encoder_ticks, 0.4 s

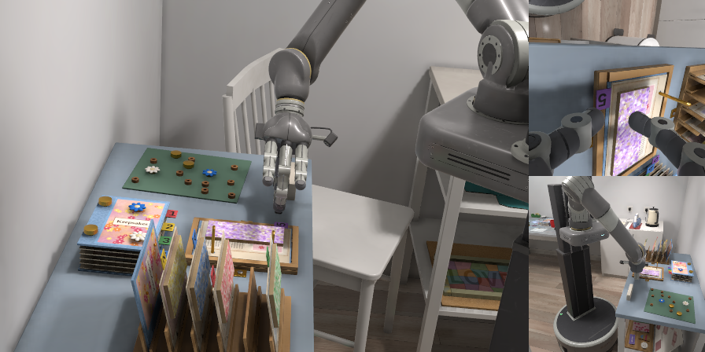R joints 33 60 44 119 -18 39 -127, 407 194 64, -34 53 -77, -46 62 63, 24, tips 0 -25 176, 30 123 159, 0 22 178, -30 123 159. Torso joints 831. Base. Camera -428 1441 866, 51 -73 -45, -79 -60 7
2420,2735,2546,3399,1839,2497,601,24,0,-25,176,30,123,159,0,22,178,-30,123,159,831,0,0,2048

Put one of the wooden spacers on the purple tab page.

2350,2620,2524,3409,1847,2490,664,22,0,-24,176,30,124,158,0,22,178,-30,124,157,831,0,0,2048
